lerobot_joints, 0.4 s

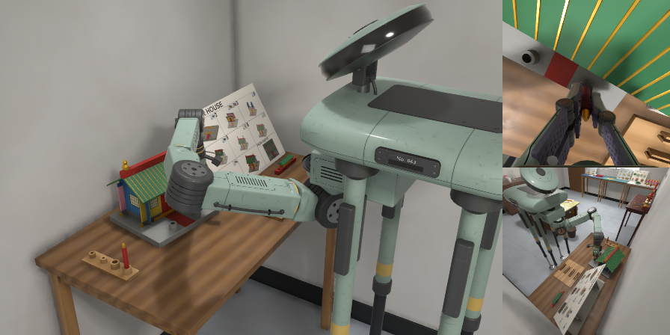R joints -59 106 82 114 72 90 100, 663 -2 89, 0 0 -100, 41 -91 0, 11. Torso joints 578. Base. Camera -272 1043 893, 51 -73 -45, -82 -57 -1
{"j1.pos": -59.0, "j2.pos": 106.4, "j3.pos": 82.3, "j4.pos": 113.8, "j5.pos": 72.1, "j6.pos": 90.3, "j7.pos": 100.0, "grip.pos": 9, "t1.pos": 578.2, "forward.pos": 0.0, "left.pos": 0.0, "turn_left.pos": 0.0}

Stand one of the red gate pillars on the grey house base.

{"j1.pos": -59.0, "j2.pos": 106.3, "j3.pos": 82.4, "j4.pos": 113.9, "j5.pos": 72.3, "j6.pos": 90.2, "j7.pos": 100.0, "grip.pos": 20, "t1.pos": 578.1, "forward.pos": -0.1, "left.pos": 0.0, "turn_left.pos": 0.0}
